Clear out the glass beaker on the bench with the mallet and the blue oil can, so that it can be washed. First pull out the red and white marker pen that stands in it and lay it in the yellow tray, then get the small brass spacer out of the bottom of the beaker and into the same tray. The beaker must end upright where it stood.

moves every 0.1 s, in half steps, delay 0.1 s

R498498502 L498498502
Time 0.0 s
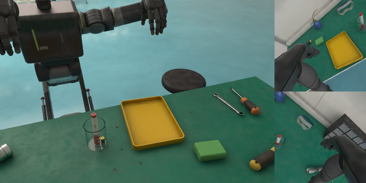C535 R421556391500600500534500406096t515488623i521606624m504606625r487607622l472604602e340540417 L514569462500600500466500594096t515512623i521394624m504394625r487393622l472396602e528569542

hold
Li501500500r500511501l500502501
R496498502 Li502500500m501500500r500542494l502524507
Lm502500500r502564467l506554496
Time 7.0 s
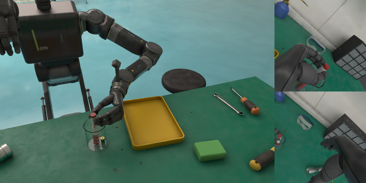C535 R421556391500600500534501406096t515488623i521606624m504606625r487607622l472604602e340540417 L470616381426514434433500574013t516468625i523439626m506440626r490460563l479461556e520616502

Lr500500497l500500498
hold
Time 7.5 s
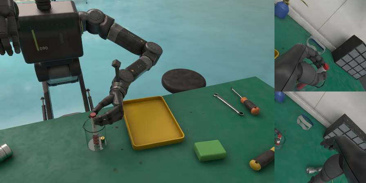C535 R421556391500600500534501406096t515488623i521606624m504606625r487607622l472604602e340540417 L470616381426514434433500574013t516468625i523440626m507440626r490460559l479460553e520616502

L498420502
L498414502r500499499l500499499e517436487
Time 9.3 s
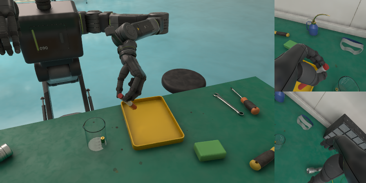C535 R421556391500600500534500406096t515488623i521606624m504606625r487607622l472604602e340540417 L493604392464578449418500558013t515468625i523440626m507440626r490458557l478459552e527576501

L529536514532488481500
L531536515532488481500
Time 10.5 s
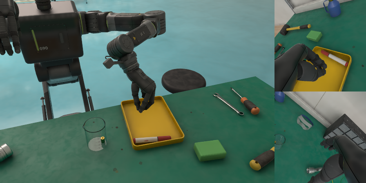C535 R421556391500600500534500406096t515488623i521606624m504606625r487607622l472604602e340540417 L507620399493599485410500544000t515459625i524449626m506449626r490460566l479461560e522573490

Lt500495498r500500497l500500497
L496498502498502502500t500498500i500501500m499500500
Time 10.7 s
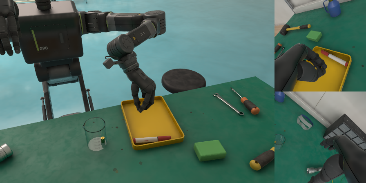C535 R421556391500600500534500406096t515488623i521606624m504606625r487607622l472604602e340540417 L507620399493599485410500544000t515458624i524449625m507449625r490460565l479461558e522573490

L490498501492504505500t499514503i503484503m501484503r499500500l501500500
L486498503483508509500t500538502i503461503m502464504r500500502l500500502
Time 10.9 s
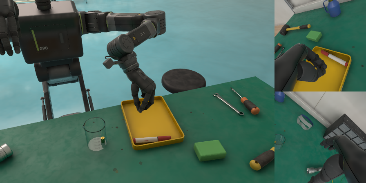C535 R421556391500600500534501406096t515488623i521606624m504606625r487607622l472604602e340540417 L507620399492598484410500545000t515459624i524450626m507449626r490460563l479461557e522573490

L480498502475512512500t500551498i502451499m500454501
L476498500471514516500t501541496i499466498m499459497r500500502l500500502
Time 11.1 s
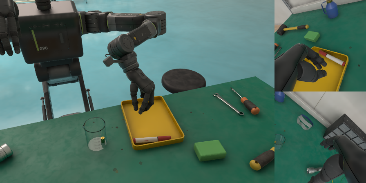C535 R421556390500600500534501406096t515488623i521606624m504606625r487607622l472604602e340540417 L505620399489597479412500547021t514471627i526434629m507435629r490460564l479461558e523574492

L474500500470514518500i497479495
L474500500470514520500
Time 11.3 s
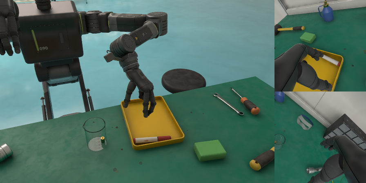C535 R421556391500600500534501406096t515488623i521606624m504606625r487607622l472604602e340540417 L502620398482594470414500551084t515504625i526405628m507404628r490460565l479461559e525576497

L472500500468516519500
L472500500468516521500
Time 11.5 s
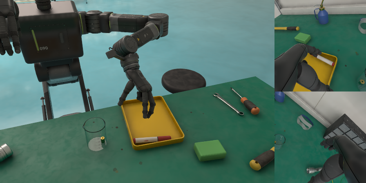C535 R421556391500600500534501406096t515488623i521606624m504606625r487607622l472604602e340540417 L500620398474589462417500556096t515511623i525396625m506394626r490460566l479461559e527579501

L472500500470516522500
L472502500472516524500
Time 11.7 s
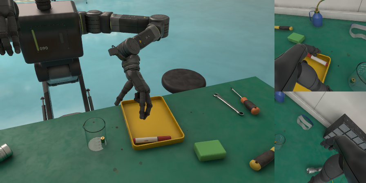C535 R421556391500600500534501406096t515488623i521606624m504606625r487607622l472604602e340540417 L496621397465581454420500561096t515512623i524394624m506394626r490460566l479461560e528582506

L472502498472516524500
L472504496472516524500
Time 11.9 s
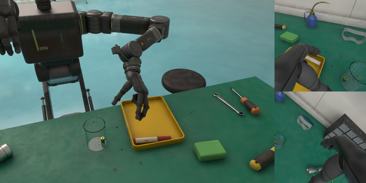C535 R421556391500600500534501406096t515488623i521606624m504606625r487607622l472604602e340540417 L493621397455573448424500565096t515512623i524394624m506394626r490460566l479461560e529585510

L472506494472514526500e501524516
L473510490474510526500
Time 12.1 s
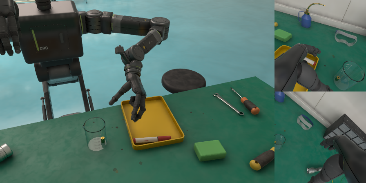C535 R421556391500600500534501406096t515488623i521606624m504606625r487607622l472604602e340540417 L490621396446563444428500570096t515512623i524394624m506394626r490460566l479461560e530588513

L469516485474508526500
L469520481476506526500
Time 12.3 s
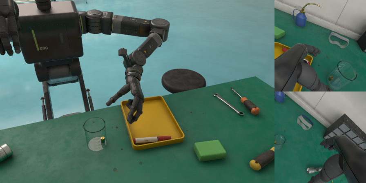C535 R421556391500600500534501406096t515488623i521606624m504606625r487607622l472604602e340540417 L487622395438552441431500572096t515512623i524394624m506394626r490460566l479461560e530590514

L473520482480504522500
L479516486485500517500
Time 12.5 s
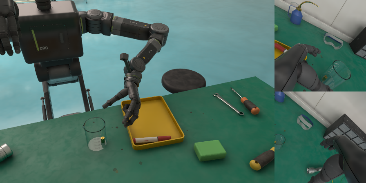C535 R421556391500600500534501406096t515488623i521606624m504606625r487607622l472604602e340540417 L484624393432541439433500574096t515512623i524394624m506394626r490460566l479461560e529597513

L487508493
hold
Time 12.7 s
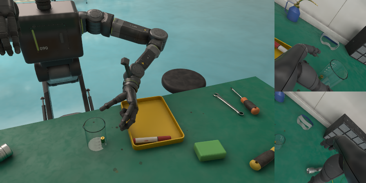C535 R421556390500600500534501406096t515488623i521606624m504606625r487607622l472604602e340540417 L482625391430533437433500575096t515512623i524394624m506394626r490460566l479461560e527603512

L498494500498500500500
hold
